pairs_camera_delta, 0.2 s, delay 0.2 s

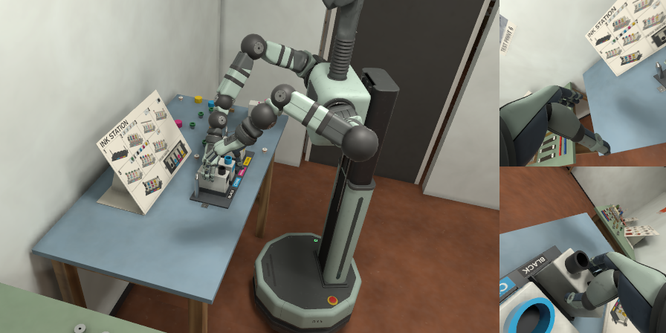R -135 31 1568, -6 81 59, -22 57 -79, 41, tips 13 12 104, 17 66 105, 4 65 105, -11 65 102. L -73 0 1217, -7 80 60, 99 1 11, 81, tips 13 10 103, 18 -89 104, 3 -89 105, -11 -90 102. Base. Camera 1864, 7 -80 -59

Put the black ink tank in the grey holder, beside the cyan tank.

R: position x=+0 y=+4 z=+4 grip=-15 thumb thumb_x=+0 thumb_y=+11 thumb_z=-2 index index_x=+0 index_y=-6 index_z=-1 middle middle_x=+0 middle_y=-3 middle_z=-1 ring ring_x=+0 ring_y=-1 ring_z=+0 | L: position x=+0 y=+0 z=+0 | base forward=+0 left=+0 turn_left=+0.0
